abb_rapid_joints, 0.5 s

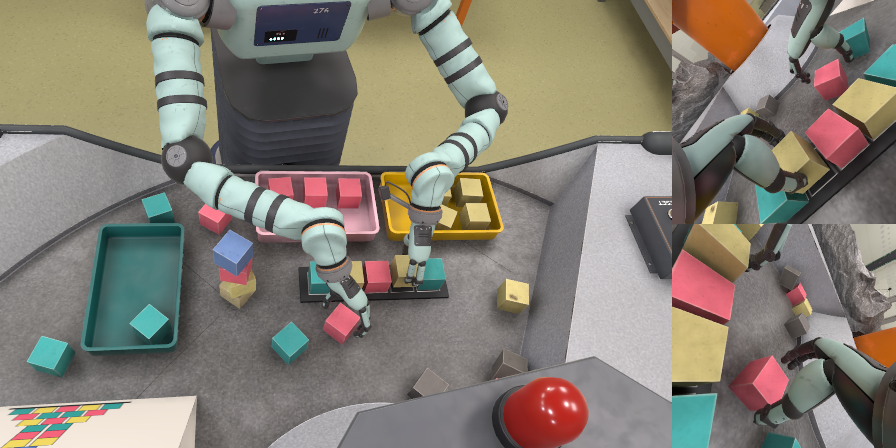R joints 75 23 -49 69 55 -72 33, 683 -18 60, 15 -19 -97, 78 62 0, 68, tips 12 -1 104, 18 79 105, 3 80 105. L joints 58 43 -40 101 59 -89 72, 610 137 76, 0 -1 -100, -98 18 -1, 45, tips 13 -12 105, 18 -69 106, 4 -69 105. Torso joints 125. Base. Camera 1037 -256 1031, -49 24 -84, 25 96 13
T_ROB_R: MoveAbsJ [74.8,23.0,-49.1,68.8,54.6,-72.1,32.8], vmax, fine, tool0;
T_ROB_R: g_MoveTo 68.0;
T_ROB_R: Set_thumb [12.4,-1.1,104.4];
T_ROB_R: Set_index [18.1,79.2,105.4];
T_ROB_R: Set_middle [3.1,79.7,105.1];
T_ROB_L: MoveAbsJ [58.5,43.0,-40.4,101.2,59.4,-89.0,71.7], vmax, fine, tool0;
T_ROB_L: g_MoveTo 44.6;
T_ROB_L: Set_thumb [12.9,-11.9,104.6];
T_ROB_L: Set_index [17.9,-68.9,105.5];
T_ROB_L: Set_middle [3.9,-69.4,105.3];
Set_torso [124.8];
Set_base [0.0,0.0,0.0];

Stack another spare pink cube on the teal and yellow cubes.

T_ROB_R: MoveAbsJ [73.6,21.6,-50.0,65.8,52.0,-68.0,31.2], vmax, fine, tool0;
T_ROB_R: g_MoveTo 49.8;
T_ROB_R: Set_thumb [12.5,9.8,104.5];
T_ROB_R: Set_index [18.1,69.0,105.4];
T_ROB_R: Set_middle [3.1,68.7,105.1];
T_ROB_L: MoveAbsJ [56.5,41.7,-41.5,98.8,55.3,-84.7,69.9], vmax, fine, tool0;
T_ROB_L: g_MoveTo 29.6;
T_ROB_L: Set_thumb [12.9,-20.9,103.6];
T_ROB_L: Set_index [17.9,-62.9,105.5];
T_ROB_L: Set_middle [3.9,-66.4,105.3];
Set_base [0.0,-0.1,0.0];
